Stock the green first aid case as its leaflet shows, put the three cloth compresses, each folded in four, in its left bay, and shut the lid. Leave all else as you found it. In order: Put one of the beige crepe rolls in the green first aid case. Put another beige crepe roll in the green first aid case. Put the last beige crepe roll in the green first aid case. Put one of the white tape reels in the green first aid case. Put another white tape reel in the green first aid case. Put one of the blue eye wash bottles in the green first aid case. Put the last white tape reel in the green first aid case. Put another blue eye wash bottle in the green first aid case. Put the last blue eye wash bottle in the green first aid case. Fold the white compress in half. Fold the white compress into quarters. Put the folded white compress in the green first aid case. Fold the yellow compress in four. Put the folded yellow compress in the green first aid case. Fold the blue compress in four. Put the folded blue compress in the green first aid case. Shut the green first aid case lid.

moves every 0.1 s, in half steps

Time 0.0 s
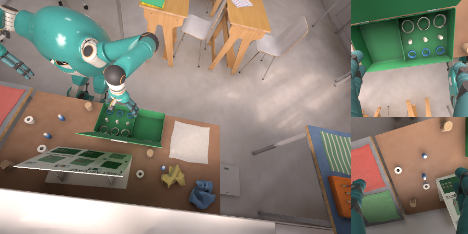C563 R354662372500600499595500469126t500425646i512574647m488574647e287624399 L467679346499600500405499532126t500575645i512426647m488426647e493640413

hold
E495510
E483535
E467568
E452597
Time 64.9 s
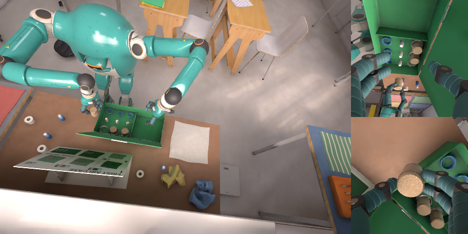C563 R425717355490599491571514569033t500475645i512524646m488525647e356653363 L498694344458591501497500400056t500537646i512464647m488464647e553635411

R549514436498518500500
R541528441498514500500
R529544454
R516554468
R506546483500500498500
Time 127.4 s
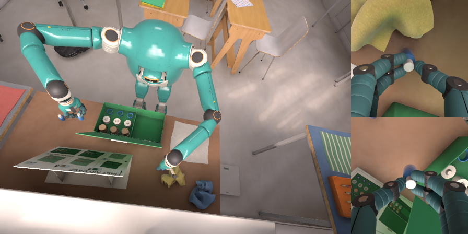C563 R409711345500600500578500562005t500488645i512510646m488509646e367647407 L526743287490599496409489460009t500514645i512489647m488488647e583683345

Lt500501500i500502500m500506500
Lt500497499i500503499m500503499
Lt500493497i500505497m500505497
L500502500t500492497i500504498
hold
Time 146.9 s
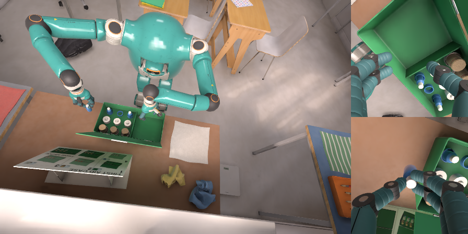C563 R417715362500600499597500523005t500488645i512509647m488511647e369649421 L501710353500600500432500427050t500534645i512467646m488467647e575664355

R584498510 L540492477500470498500
R584498512 L536494478500470498500
R584498512500500498500 L534494478500468500500
R584502510e528510444 L534496478500468500500
R582506510 L534496478500470500500
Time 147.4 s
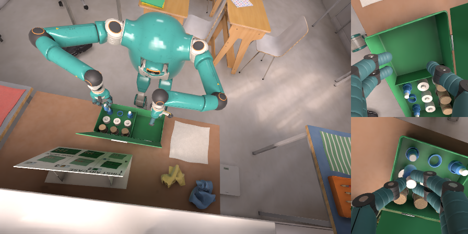C563 R440715366501600499597500524005t500488645i512509647m488511647e376653406 L511709346500600500457500410050t500534645i512467646m488467647e584662357

R572518510 L534496478500470500500
R559534509 L534496478500468500500
R539550505 L532496478500470500500
R521558504 L528496481500474500500
R508548503 L518496486500482498500
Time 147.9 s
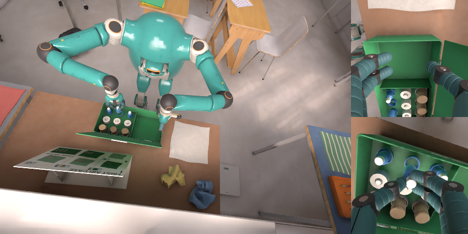C563 R454725368501600499597499523005t500488645i512509647m488511647e383661395 L519708341500600500484500401050t500534645i512467646m488467647e591662360

R502530502 L511498493500488498500
R500514502 L506500497
hold
R500500500
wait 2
R500500500
R500502500
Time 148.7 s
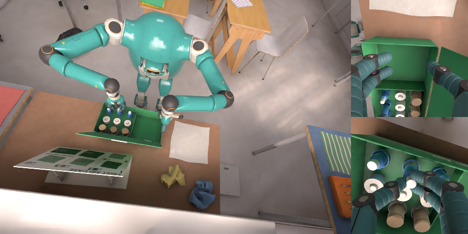C563 R454729368501600499597499524005t500488645i512509647m488511647e383663395 L521707340501600500489500401050t500534645i512467646m488467647e592661360

R500506502
R502508502
R502510500
R500512500
R500512500
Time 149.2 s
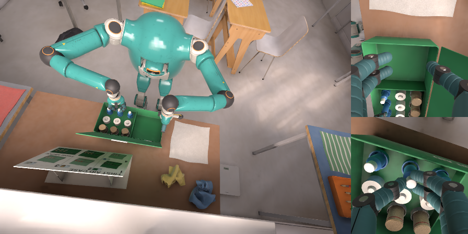C563 R454732369501600499597499523005t500488645i512509647m488511647e383664395 L521707340501600500489500401050t500534645i512467646m488467647e592661360

R500510500
R500510500
R500512500
R500512500
R500510500
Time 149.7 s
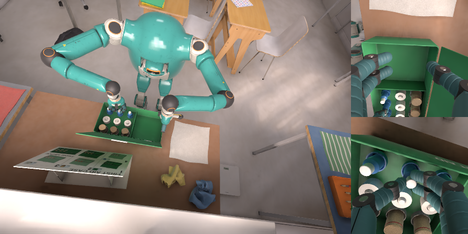C563 R454735369501600499597499523005t500488645i512509647m488511647e384666395 L521707340501600500489500401050t500534645i512467646m488467647e592661360

R500508500
R500498500t500508497m500492497
R500498500
hold
Rm500493497
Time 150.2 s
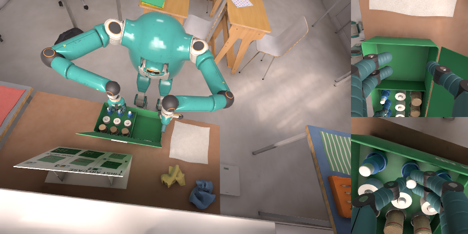C563 R454735369501600499597499523005t500488645i512509647m488510647e384666395 L521707340501600500489500401050t500534645i512467646m488467647e592661360

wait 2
Rt500504499i500497499m500496499
Rt500499500i500499500m500499500
Rt500499500i500502500m500502500
Rt500497500i500503500m500503500
Rt500497500i500504500m500504500
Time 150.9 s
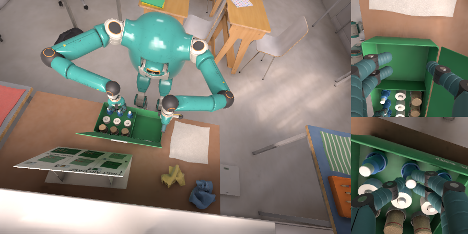C563 R454735369501600499597499524010t500485646i512512647m488513647e384666395 L521707340501600500489500401050t500534645i512467646m488467647e592661360

Rt500495500i500507500m500506500
Rt500497500
Ri500503500m500503500
hold
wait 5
R500490500
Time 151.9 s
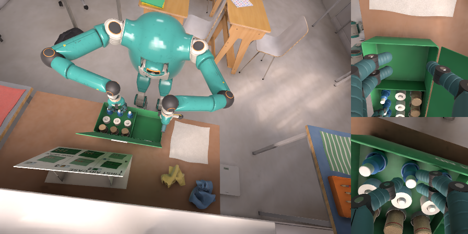C563 R454735369501600499597499523018t500482646i512517647m488517647e384666395 L521707340501600500489500401050t500534645i512467646m488467647e592661360

R500476500
R500458500
R502442498500498500500
R501444492500490500500
R503454488500482500500t500497500i500503500m500503500
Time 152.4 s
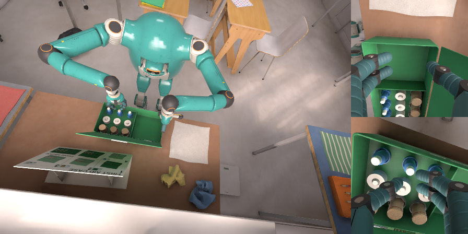C563 R454723368501600499596499527018t500482646i512517647m488517647e383660395 L521707340501600500489500401050t500534645i512467646m488467647e592661360

R504470483500476502500t500488500i500512500m500511500
R508480481500470502500t500485500i500516500m500515500
R508486479502468500500
R508486479500468500500m500507499
R506488479500466500500
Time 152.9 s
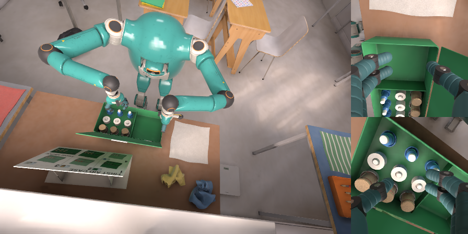C563 R456717363501600499586500552048t500467646i512532647m488532647e386658392 L521707340501600500489500401050t500534645i512467646m488467647e592661360

R506488479500466500500
R506486479500468500500m500501500
R508486479500468500500
R508486479500468500500e513490488
R506486479500468500500
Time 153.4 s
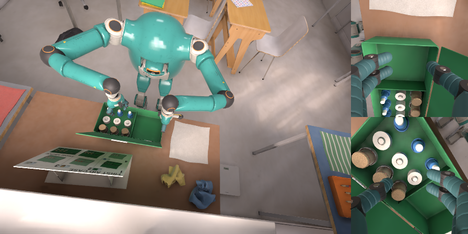C563 R458713357501600500565500576049t500466646i512533647m488533646e389657389 L521707340501600500489500401050t500534645i512467646m488467647e592661360

R506486479500468500500
R508488479500468500500
R508488479500468500500
R506486479500466500500
R506486479500466500500
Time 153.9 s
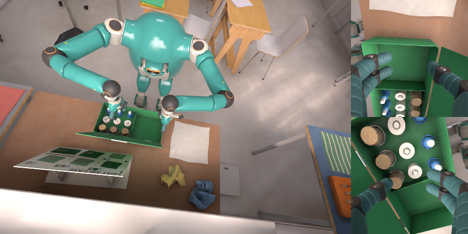C563 R460710352500600500538500592049t500466646i512533647m488533647e393656386 L521707340501600500489500401050t500534645i512467646m488467647e592661360

R508486479500468500500
R508488481500470500500
R506488483500474502500
R503492488500480502500
R501496492500488500500
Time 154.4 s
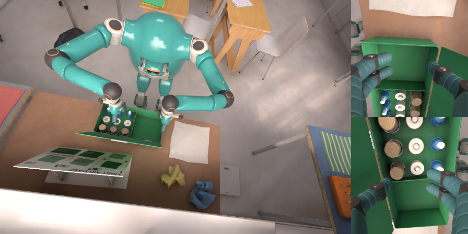C563 R461706347499600500513500599049t500466646i512533647m488533647e396656383 L521707340501600500489500401050t500534645i512467646m488467647e592661360

R502498496
hold
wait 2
B500501500
B500503500
B500507500
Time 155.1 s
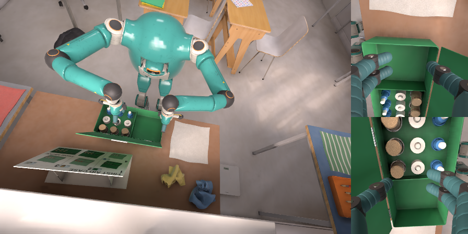C563 R462706346500600500511500599049t500466646i512533647m488533647e397656383 L521707340501600500489500401050t500534645i512467646m488467647e592661360

B500512500
B500516500
B500519500
B500522500
B500525500
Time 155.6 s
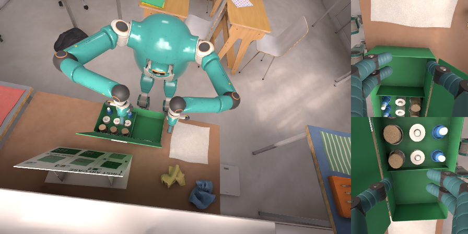C563 R471706345500600500511500599049t500466646i512533647m488533647e406656382 L530707339501600500489500401050t500534645i512467646m488467647e601661359

B500527500
B499530500
B499533500
B500534500
B500536501
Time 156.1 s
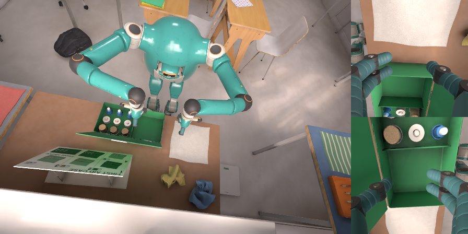C563 R488706344500600500511500599049t500466646i512533647m488533647e423656380 L547707337501600500489500401050t500534645i512467646m488467647e618661357

B500537501
B500538500
B500538500
B500538500
B500538500
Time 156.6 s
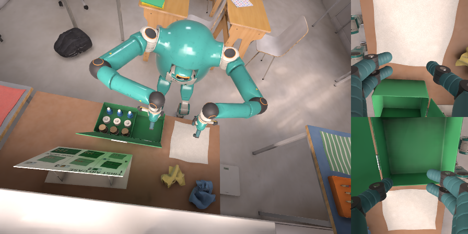C563 R509706341500600500511500599049t500466646i512533647m488533647e444656378 L568707335501600500489500401050t500534645i512467646m488467647e639661355

B499537500
B499535500
B500534500
R498500500 B500532500
B500530500
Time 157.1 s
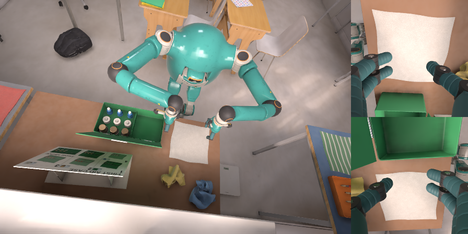C563 R528706340500600500511500599049t500466646i512533647m488533647e463655376 L587707333501600500489500401050t500534645i512467646m488467647e658661353

B500527500
B500524500
B500521500
B500518500
B500514501
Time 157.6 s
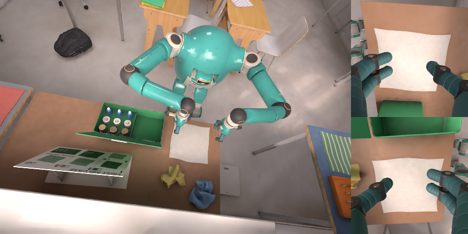C563 R541706338500600500511500599049t500466646i512533647m488533647e475655375 L600707332501600500489500401050t500534645i512467646m488467647e671661352

B500510501
B500506500
hold
hold
hold
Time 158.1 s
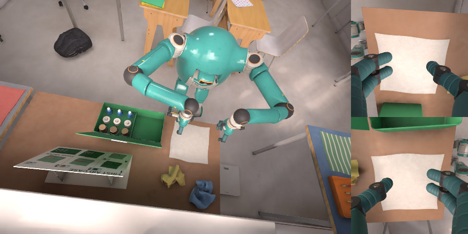C563 R544706338500600500511500599049t500466646i512533647m488533647e478655374 L603707331501600500489500401050t500534645i512467646m488467647e674661352

hold
hold
E500501
E500512
E500528
E500537
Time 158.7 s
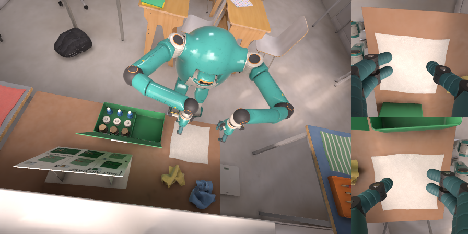C563 R544706338500600500511500599049t500466646i512533647m488533647e478655374 L603707331501600500489500401050t500534645i512467646m488467647e674661352

E500530
hold
hold
hold
hold
hold
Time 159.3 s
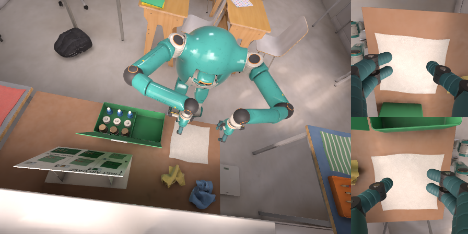C563 R544706338500600500511500599049t500466646i512533647m488533647e478655374 L603707331501600500489500401050t500534645i512467646m488467647e674661352

hold
R502510500t500501500i500498500m500498500 L498510500t500498500i500502500m500502500
R504522498t500504499i500497499 L496522498t500497500
R510542497t500501500i500498500 L494540499t500498500
R513558494i500499500 L490556497t500497500i500503500m500503500
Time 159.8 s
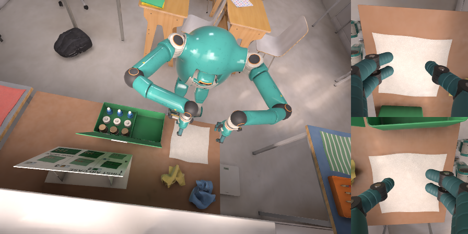C563 R545713337500600500511500599046t500468646i512531647m488531647e479658374 L602714331501600500489500401046t500532645i512469646m488469647e673664352

R513570494500502500500 L487568495500502500500t500501500i500501500m500501500
R515574494 L486572498t500501500
R517576492 L486574498m500499500
R517576492 L486574498
R515578494 L490576497500502502500
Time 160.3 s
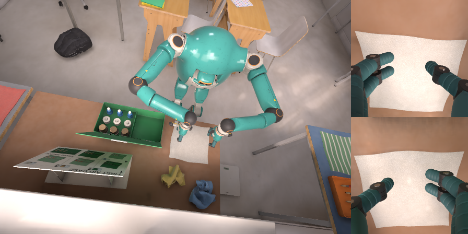C563 R550733335500600501512499599046t500468646i512531647m488531647e483669371 L598734330501600501488501401046t500532645i512470646m488469647e669674352

R512576497498502500500e514534496 L490574497
R508572497 L494570499
R504564500 L496562500
R500548500 L498546500
R500530500 L498528500
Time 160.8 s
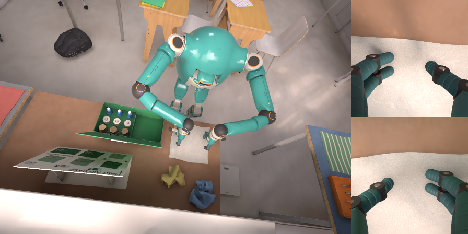C563 R551750335500600500513500599046t500468646i512531647m488531647e487678371 L597750330500600501487501401046t500532645i512470646m488469647e667683353

R500512500 L500512498
hold
R500500500
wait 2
R500502500 L500502502
R500506500 L500504502
R500508500 L500506500
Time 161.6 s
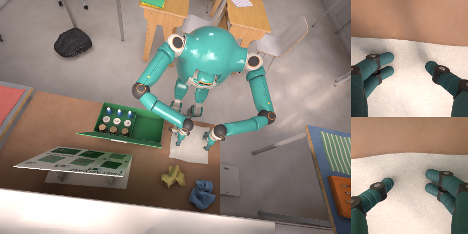C563 R551751335500600500513500599046t500468646i512531647m488531647e487680371 L597751330500600501487501401046t500532645i512470646m488469647e667684353

R500506500 L500508498
R500506500 L500508500
R500508500 L500506500
R500508500 L500506500
R500508502 L500508500i500499500
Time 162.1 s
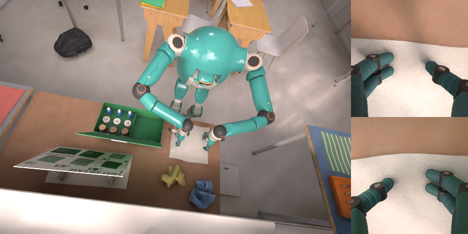C563 R551753335500600500513501599046t500468646i512531647m488531646e487680371 L597753330500600500487500401046t500532645i512470646m488469646e667685353

hold
Rt500503500i500497500m500497500 Lt500497500i500502500m500503500
Rt500507498i500495499m500496499 Lt500494499i500505499m500505499
R500506500t500514496i500490498m500490498 Lt500486497i500510498m500510498
Rt500520494i500486497m500486497 L500506500t500481495i500514497m500515497
Rt500519494i500484496m500484496 L500504500500500500500t500480494i500515497m500516497
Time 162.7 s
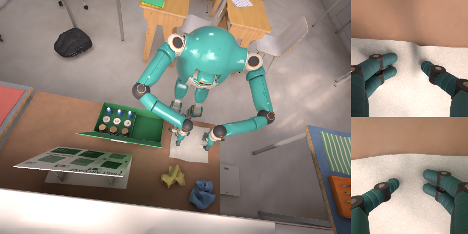C563 R551753335500600500513500599028t500480642i512525645m488524645e487681372 L597753330500600501487501401029t500522643i512477645m488475645e667685354

Rt500514496i500484496m500486497 L500504498t500485495i500513497m500515497
R500502498t500488505i500505503m500506503 Lt500494500i500507500m500508499
R500500500i500510504 L500500500t500499502
Rm500511504 L500498500t500500502i500503501m500503501
Rt500492502i500509502m500509502 Lt500498500i500504500m500504500
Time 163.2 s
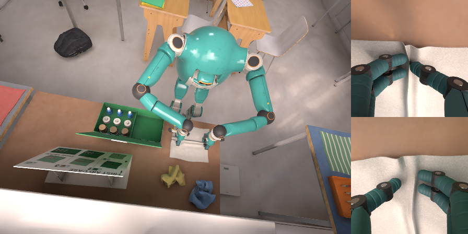C563 R551753335500600500513500599025t500478644i512520646m488520645e487681371 L597753330500600500487500401004t500510641i512488644m488488643e667686354

Rt500493502i500508502m500508502 Lt500497500i500505500m500504500
Rm500508502 Lt500496500m500504500
Rt500494502i500507502m500508502 Lt500499501m500502501
Ri500506501 Lt500500501i500502500m500501501
Rt500495501i500506501m500507502 Lt500501502i500501501m500500501
Lt500502502i500500501m500499501
